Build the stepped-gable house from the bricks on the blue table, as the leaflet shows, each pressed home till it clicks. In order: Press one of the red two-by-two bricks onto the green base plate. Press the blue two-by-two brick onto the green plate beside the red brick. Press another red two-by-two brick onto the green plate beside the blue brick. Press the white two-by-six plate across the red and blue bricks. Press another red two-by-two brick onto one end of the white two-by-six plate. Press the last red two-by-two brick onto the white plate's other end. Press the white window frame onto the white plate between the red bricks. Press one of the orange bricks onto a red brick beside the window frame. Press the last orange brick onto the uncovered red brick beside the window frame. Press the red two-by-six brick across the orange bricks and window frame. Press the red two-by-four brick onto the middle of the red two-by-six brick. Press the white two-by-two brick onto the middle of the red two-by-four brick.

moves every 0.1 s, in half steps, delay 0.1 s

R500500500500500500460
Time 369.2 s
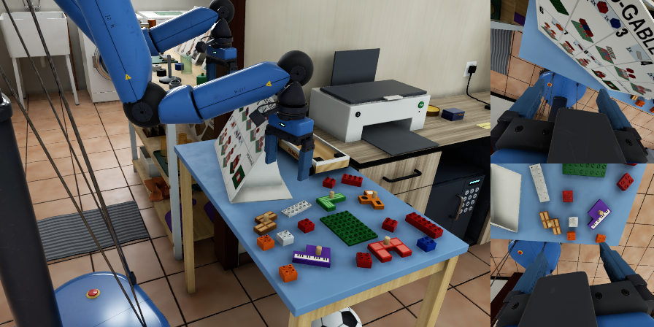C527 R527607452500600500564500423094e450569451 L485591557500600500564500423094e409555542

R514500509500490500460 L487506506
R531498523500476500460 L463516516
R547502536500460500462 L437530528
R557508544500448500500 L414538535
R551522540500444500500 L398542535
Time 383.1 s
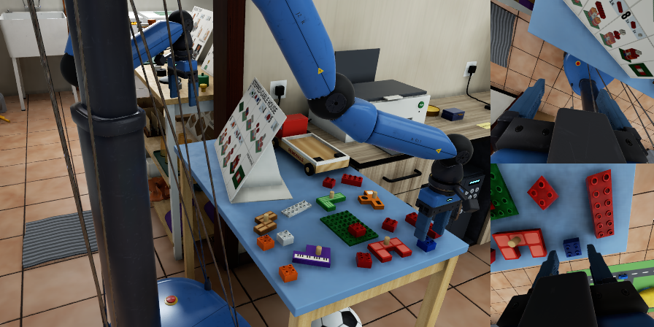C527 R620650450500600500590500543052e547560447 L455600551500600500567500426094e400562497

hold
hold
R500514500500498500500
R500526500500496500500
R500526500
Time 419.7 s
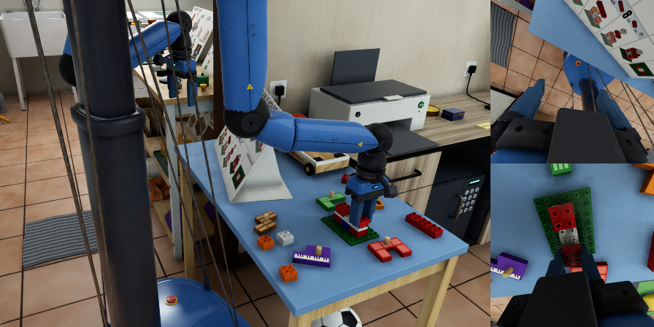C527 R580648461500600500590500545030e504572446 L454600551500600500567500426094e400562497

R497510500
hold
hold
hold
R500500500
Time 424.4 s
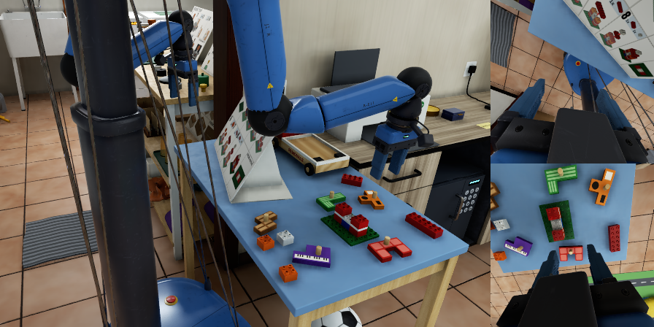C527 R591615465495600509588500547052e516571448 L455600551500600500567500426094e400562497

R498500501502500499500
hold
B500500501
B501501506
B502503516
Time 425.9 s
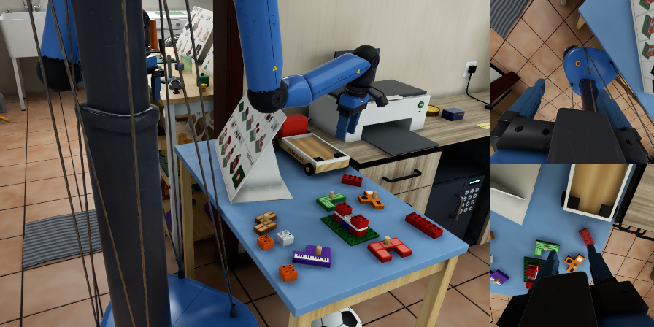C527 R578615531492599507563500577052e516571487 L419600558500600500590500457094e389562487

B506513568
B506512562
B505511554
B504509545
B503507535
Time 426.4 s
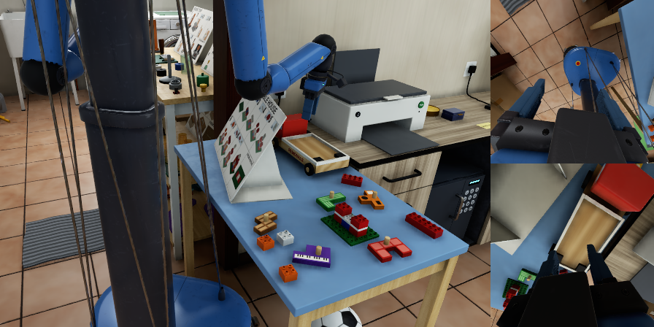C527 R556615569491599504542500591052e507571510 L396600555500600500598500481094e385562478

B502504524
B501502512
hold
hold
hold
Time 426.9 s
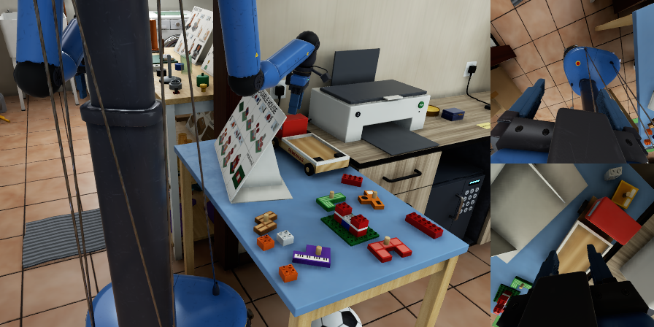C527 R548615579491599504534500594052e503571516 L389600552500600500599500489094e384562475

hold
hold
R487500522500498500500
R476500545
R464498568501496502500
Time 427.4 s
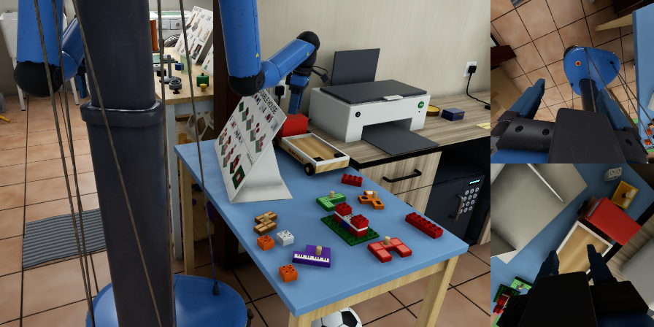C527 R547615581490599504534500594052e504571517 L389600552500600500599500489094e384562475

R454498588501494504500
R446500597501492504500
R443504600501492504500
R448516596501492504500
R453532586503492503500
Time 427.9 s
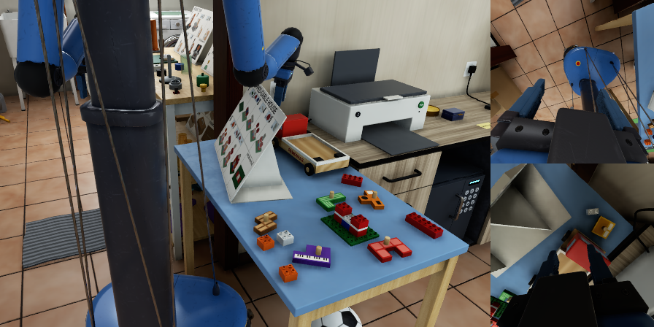C527 R534616605488599503528500596052e507567531 L389600552500600500599500489094e384562475

R461548568503494503500
R471562552503494503500
R482570534503494503500
R489570520503496503500
R494562511501496502500
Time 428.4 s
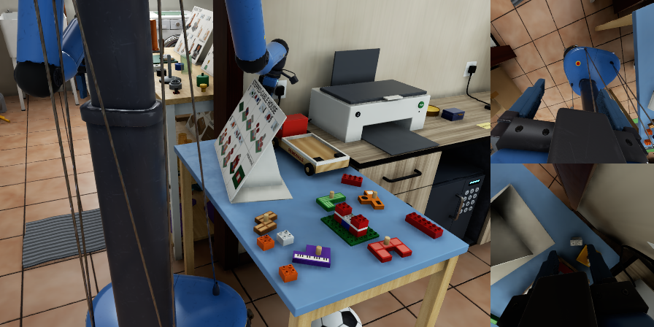C527 R524630622484599503522501598052e508561545 L389600552500600500599500489094e384562475

R498554504
R501542502
R502532499501500502500
R502516499
hold
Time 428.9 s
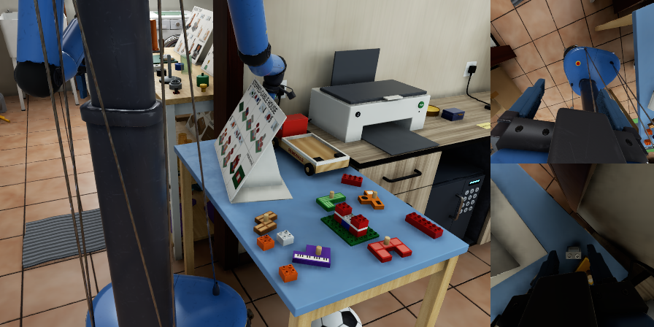C527 R523644624483598503520500598052e510558551 L389600552500600500599500489094e384562475

R500500500
hold
hold
R506504498500512500500
R514508495500522500500
R514508495500522500500
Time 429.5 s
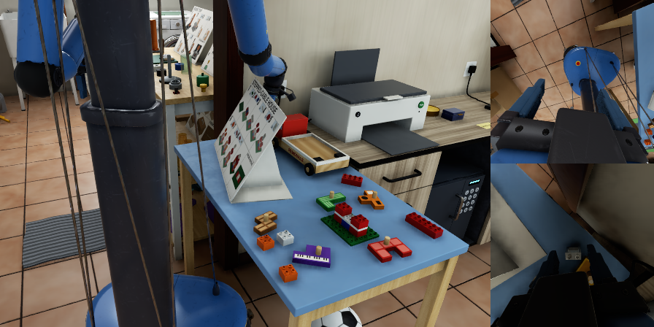C527 R524645624483598504524500597052e510558551 L389600552500600500599500489094e384562475

R511506498502518499500
R506512498502510499500
R502518499500504500500
R500520500
R501518502500500500460
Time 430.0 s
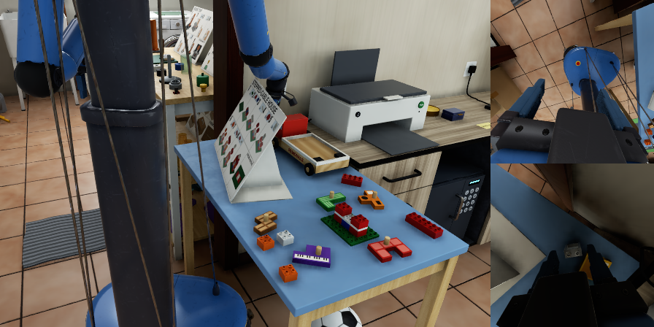C527 R526649623484598507537500593052e511558551 L389600552500600500599500489094e384562475

R500512500500500500460
R500506500500500500460
R500502500500500500460
R500500500500500500469
hold
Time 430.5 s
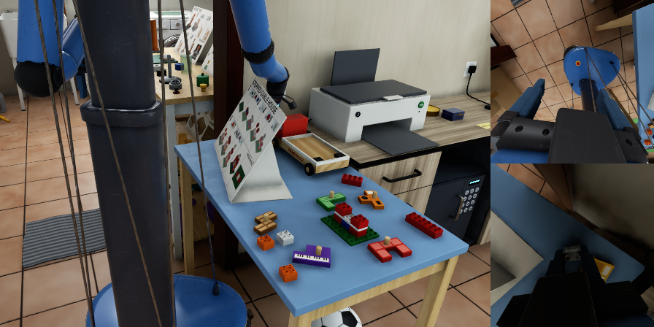C527 R527652623484598506537500593031e512556553 L389600552500600500599500489094e384562475

hold
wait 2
R500476500
R500450500
R500424497500504500500
R502404496500508500500
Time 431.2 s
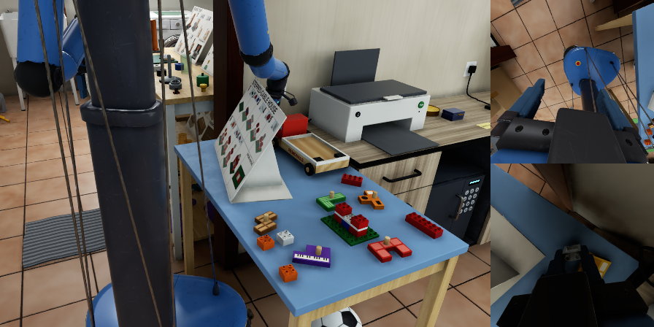C527 R527646623484598507537500593031e510559549 L389600552500600500599500489094e384562475

R506396489500514500500
R513400478498520501500
R522410465498524501500
R530418452498524501500
R538432437497526500500
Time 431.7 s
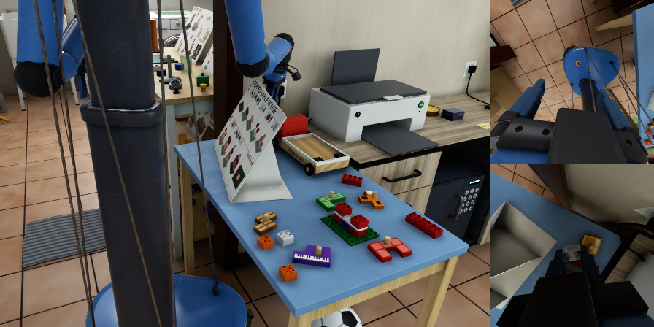C527 R530619618485598510551499586031e508564539 L389600552500600500599500489094e384562475

R546448425497528500500
R553466417498528501500
R556480409500530500500
R559490403499532498500
R562496401497532500500
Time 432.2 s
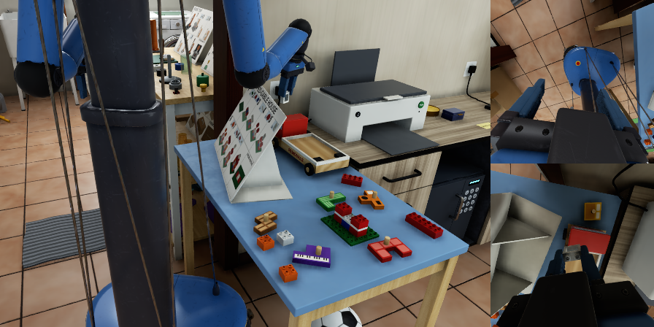C527 R542607597488598513572499570031e507569525 L389600552500600500599500489094e384562475

R562500401498532501500
R561500402500530500500
R557500408499528498500
R553502414497526500500
R548502424497522500500
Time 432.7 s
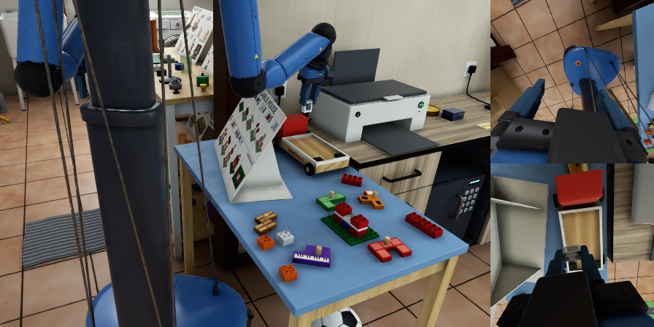C527 R559606571492598516589500546031e504571513 L389600552500600500599500489094e384562475

R543500434499518498500
R535500443499514498500
R529500451500512500500
R524500463500508500500
R517500474499506498500
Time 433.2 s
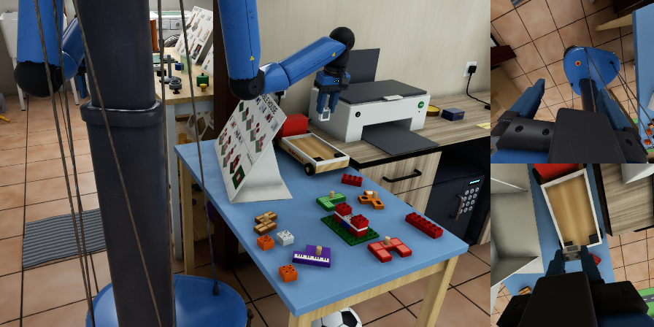C527 R570606553495598517595500531031e504571510 L389600552500600500599500489094e384562475

R508500485
hold
hold
hold
B500502497
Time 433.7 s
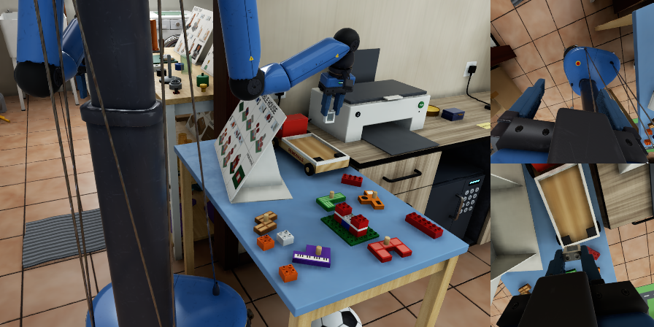C527 R572606549496599516596499528031e504571509 L389600552500600500599500489094e384562475

B499508487
B498516473
B497524460
B497531449
B497537440
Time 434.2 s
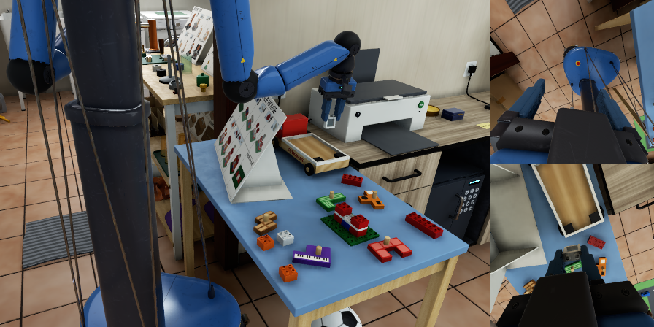C527 R569607536497599517598500519031e499571504 L388600557500600500598500479094e376562480

B497541433
B497543429
R501500502 B498543428
B498541431
B497538437
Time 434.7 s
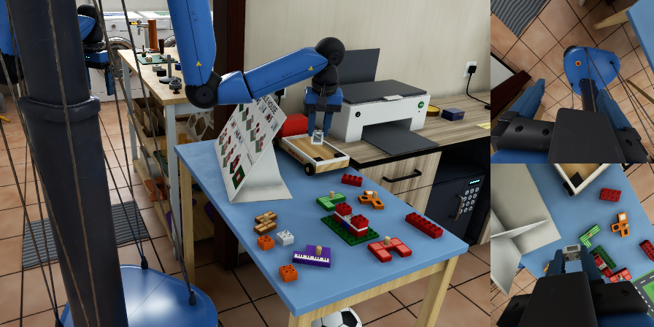C527 R553606502502599517600499492031e478571490 L383600570500600500589500454094e353562498

B497533445
B498527455
B498519467
B498511481
hold
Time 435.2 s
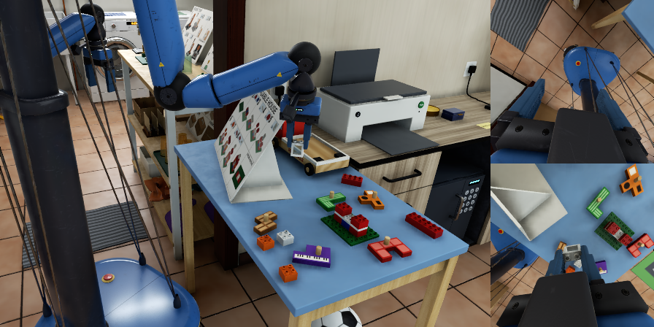C527 R537606483505599516597499475031e460571484 L382600580500600500580500440094e339562516

hold
hold
hold
hold
hold
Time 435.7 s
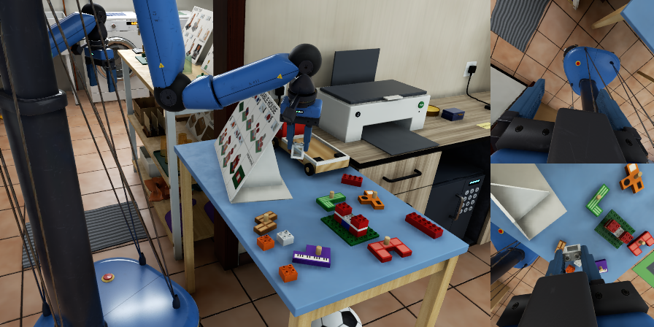C527 R538606483505599516597500474031e459571484 L383600580500600500579500439094e339562517

hold
hold
hold
R502504499 L502502499
R500512500e500514500 L500514500e500514500
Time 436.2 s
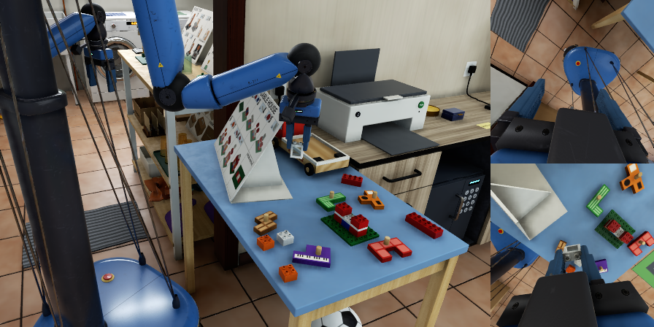C527 R538606483505599516597499474031e459571484 L383600580500600500579500439094e338562517

R498528501e500532500 L498530501e500532500
R498542501e500542500 L498542501e500542500
R500550500e497542500 L500548500e499540498
R500548500e497540500 L500548500e499538498
R500540500e500540500 L500542500e500538500
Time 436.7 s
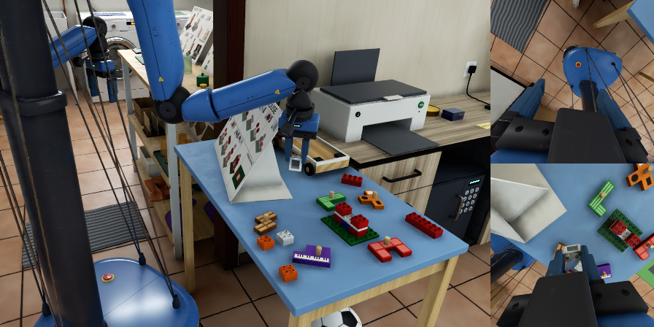C527 R538617483505599516597499474031e459580484 L383611580500600500579500439094e338570516

R500538500e500540500 L500538500e500540500
R500530500e503540500 L500530500e500542503
R500516500e504530499 L500516500e501532504
hold
hold
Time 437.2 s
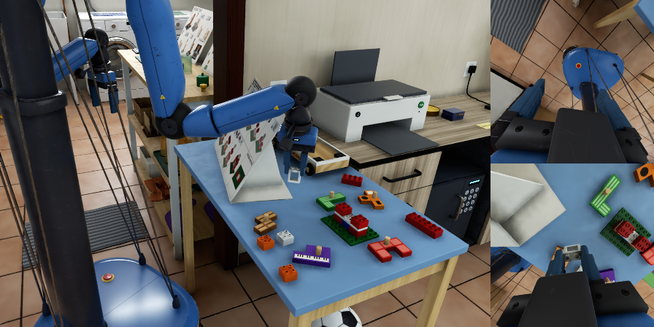C527 R538625483505599516597499474031e459590484 L383618580500600500579500439094e338581517

hold
hold
R522500492500510500500
R551500482500524500500
R576500474500538500500
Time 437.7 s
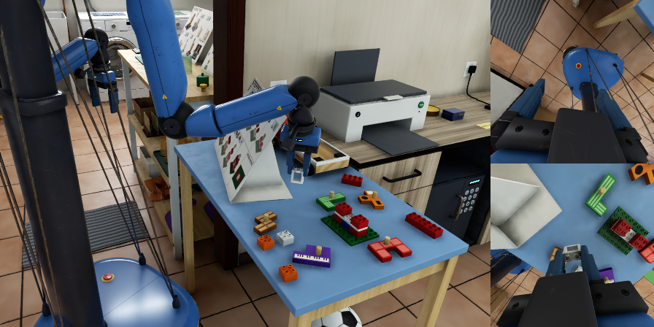C527 R541624482506599516595499469031e461590483 L383618580500600500579500439094e339581517

R592500468500548500500
R597502466500554500500
R596506467500556500500
R584514472499550498500
R571524475499544498500
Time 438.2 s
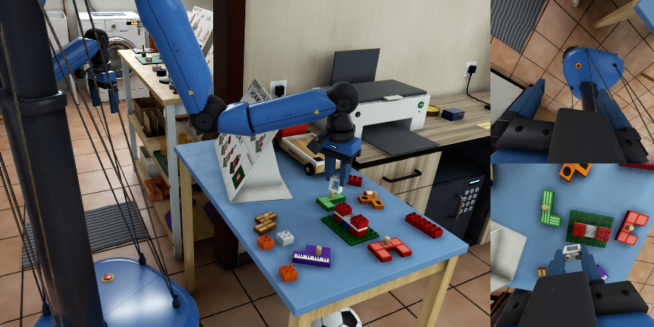C527 R566626473512599512570501429031e481584479 L383618580500600500579500439094e339581517

R552534481500536497500
R535538485500528497500
R519536491499522498500
R509530498500516500500
R503518500
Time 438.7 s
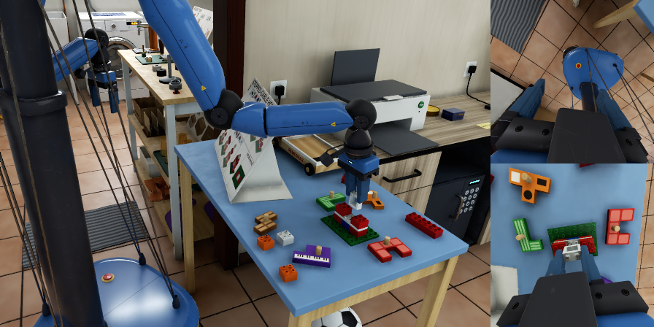C527 R577635469515599508547500412031e490580478 L383618580500600500579500439094e339581517

hold
hold
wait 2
R500502500
R498506501
R497508500
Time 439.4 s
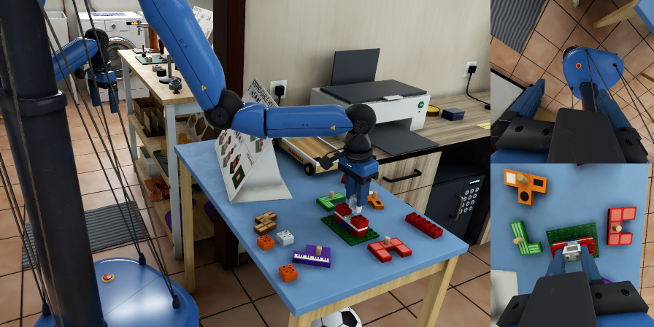C527 R578637469515599508545500411031e490580478 L383618580500600500579500439094e339581517

R499506498
R500506500
R500508500
R500510500
R500510500
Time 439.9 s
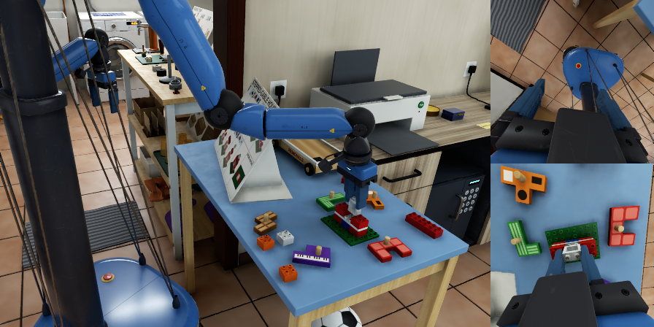C527 R577640469515599508545500411031e490580478 L383618580500600500579500439094e339581517

R500510500
R500508500
R500504500
hold
hold
R500502500
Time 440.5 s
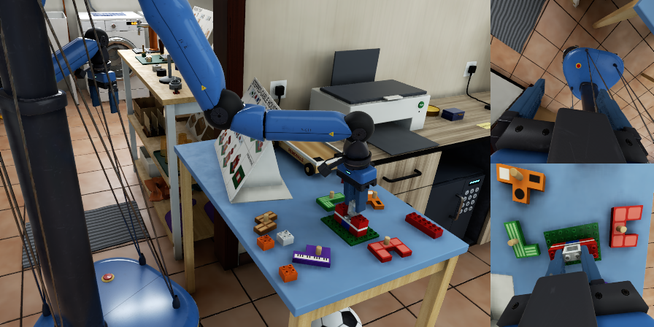C527 R577642469515599508545500411031e490580478 L383618580500600500579500439094e339581517

hold
R500504500
R500506500
R500510500
R500512500
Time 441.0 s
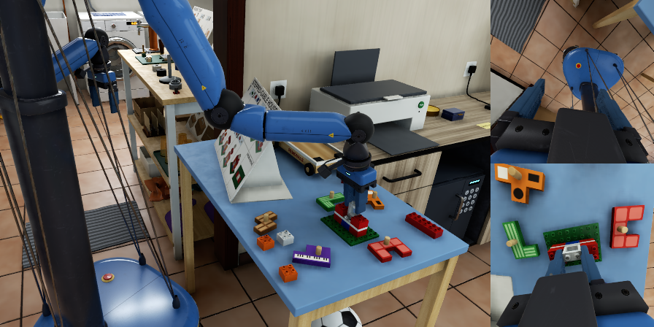C527 R577643469515599508545500411031e490580478 L383618580500600500579500439094e339581517

R500512500
R500512500
hold
hold
R500506500
R500502500
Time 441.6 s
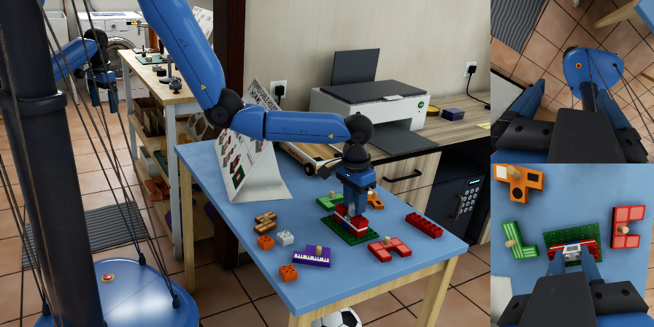C527 R577644469515598508545500411031e490580478 L382618580500600500579500439094e339581517

R500500500
hold
hold
R500500500500500500521
hold
hold
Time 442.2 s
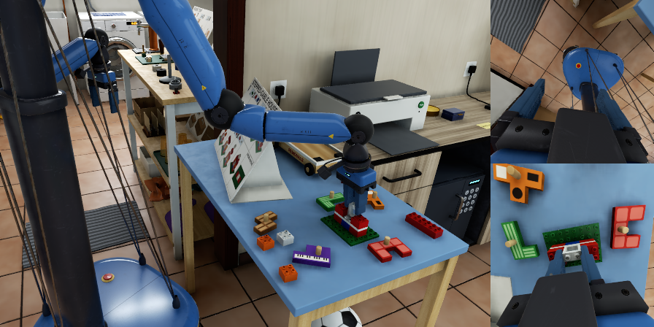C527 R578644469515599508545500411031e490580478 L383618580500600500579500439094e339581517

hold
hold
hold
R497496500500502500500
R493478498500506500500
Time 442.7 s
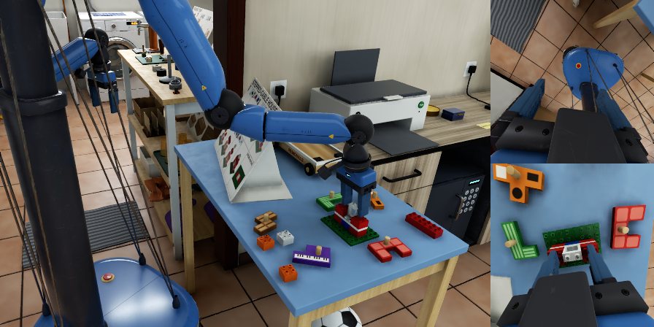C527 R578644469515599508545500411052e490580478 L383618580500600500579500439094e339581517

R486460493498512501500
R460460484498528504500
R432468474500542506489
R416478467500552506500
R410488467498558507500
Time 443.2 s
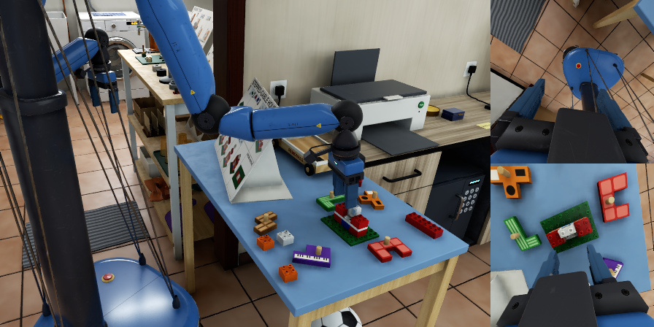C527 R567634464514599503521500402052e482584478 L383618580500600500579500439094e339581517

R410494467499560508500
R411498468501560507500
R411504468501562507500
R411508468502562509500
R413512470504560507500
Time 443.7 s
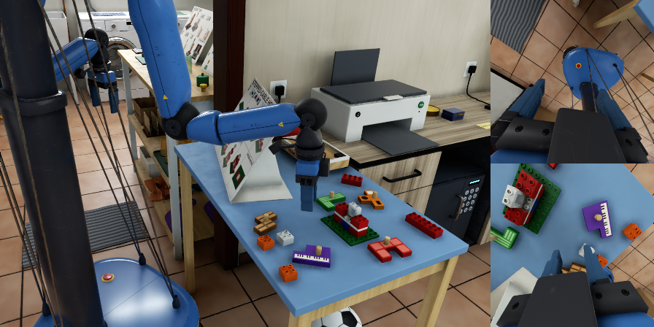C527 R542634456508600497463500407041e463589480 L383618580500600500579500439094e339581517

R414518469504558507500
R421530473504554507500
R432542477502550506500
R454548484503540503500
R474550491503530503500
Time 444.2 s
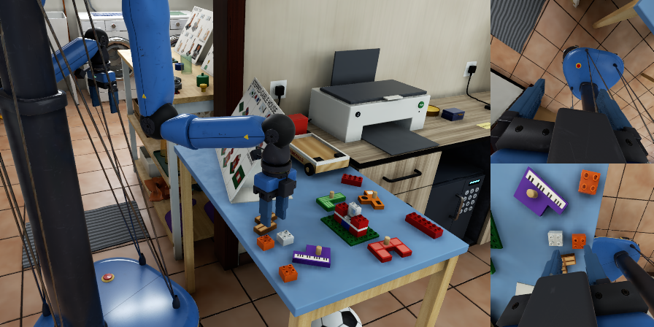C527 R520642448501600499421500438041e449591484 L383618580500600500579500439094e339581517

R486544496501518502500
R494534500501510502500
R500518500
hold
hold
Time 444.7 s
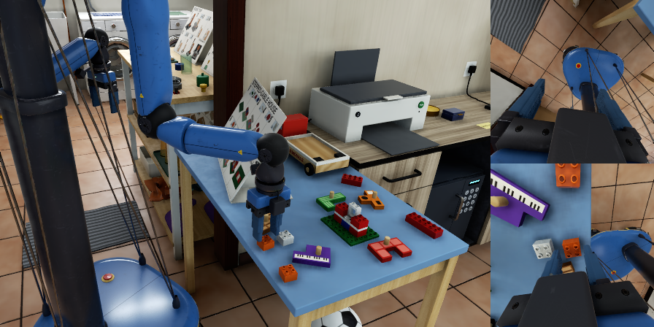C527 R518651447500600500414500449041e448591485 L383618580500600500579500439094e339581517

hold
R498514501
R497526503
R498528504499502498500
R500524500499502498460
R500514500500500500500
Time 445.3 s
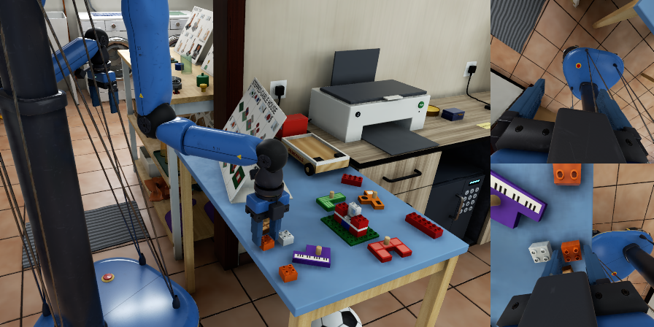C527 R518655448500600500414500449041e447591485 L383618580500600500579500439094e339581517

R500506500
R500502500
hold
R500500500
hold
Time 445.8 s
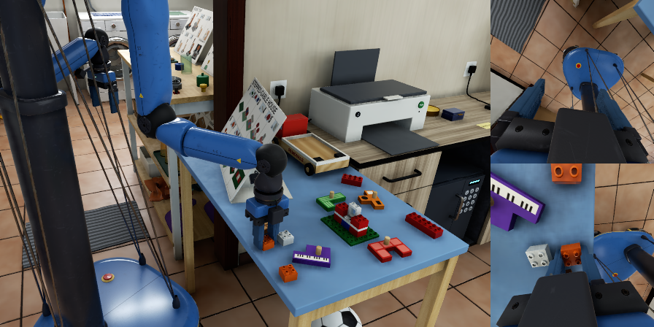C527 R517658448500600500414500449031e447591485 L383618580500600500579500439094e339581517

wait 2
R500478500
R504452502
R512436508
R523428512500502500500
R542432521
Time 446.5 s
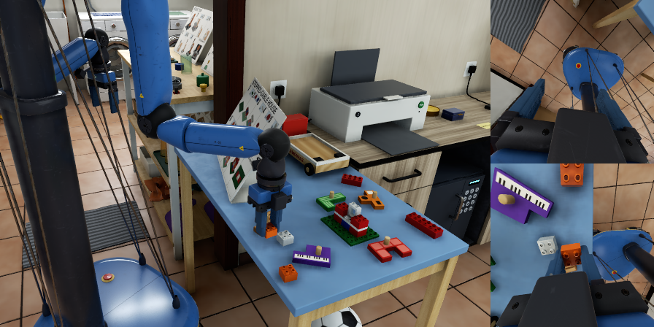C527 R519646449500600500414500450031e447591485 L383618580500600500579500439094e339581517

R559444531501502502500
R577458539501504502500
R590470546
R594484550500502500500
R594494550502504499500
